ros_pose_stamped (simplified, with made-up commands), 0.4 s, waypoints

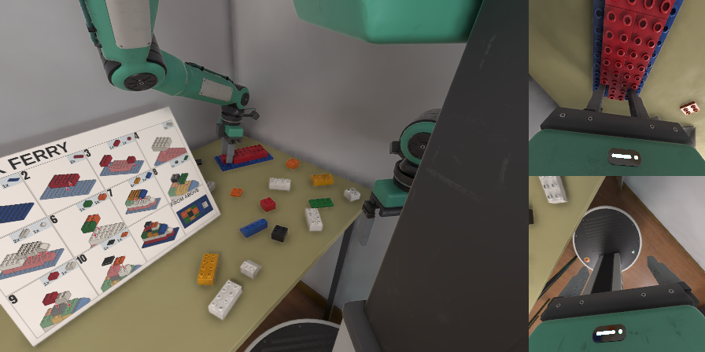R 125 -102 108, 0 0 -100, 0 -100 0, 110. L 610 218 27, -6 19 -98, -95 -32 0, 42. Base. Camera -204 190 491, 82 -10 -56, -12 -99 1
right_pose: {position: {x: 0.1245, y: -0.1018, z: 0.1079}, orientation: {x: 1.000, y: 0.000, z: -0.001, w: 0.000}}
right_gripper: {position: 0.1100}
left_pose: {position: {x: 0.6096, y: 0.2175, z: 0.0270}, orientation: {x: -0.808, y: 0.581, z: 0.078, w: 0.059}}
left_gripper: {position: 0.0425}
base: {forward: 0.0000, left: 0.0000, turn_left: 0.000}

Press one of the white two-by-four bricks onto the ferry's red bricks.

right_pose: {position: {x: 0.1239, y: -0.1019, z: 0.1080}, orientation: {x: 1.000, y: 0.000, z: -0.001, w: 0.000}}
left_pose: {position: {x: 0.5801, y: 0.2173, z: 0.0859}, orientation: {x: -0.785, y: 0.612, z: 0.075, w: 0.053}}
left_gripper: {position: 0.0795}
base: {forward: -0.0001, left: 0.0000, turn_left: 0.000}
